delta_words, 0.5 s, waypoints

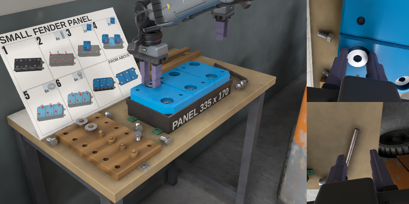R 258 399 1245, 0 100 0, 54 0 84, 40. L -13 434 916, 0 100 0, 74 0 -67, 33. Base. Camera 511, -1 48 88, 100 1 0

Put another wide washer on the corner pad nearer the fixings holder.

R right 0 L right 0 open 15 B500500500
